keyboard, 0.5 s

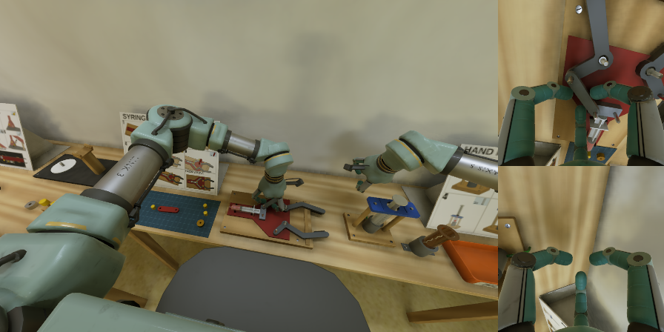R 412 463 400, 16 89 42, 55 -43 71, 29, tips 0 -22 133, 19 11 132, -19 11 133. L 79 549 353, 1 100 2, 53 2 -85, 28, tips 0 23 132, 19 -11 132, -19 -11 132. Base. Camera 582, 0 71 71, 100 0 0

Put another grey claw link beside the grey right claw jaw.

L> a25 r36 s2 i3 q6 l1 z7 thumb 0 3 1 index 3 -2 1 middle -4 -2 1
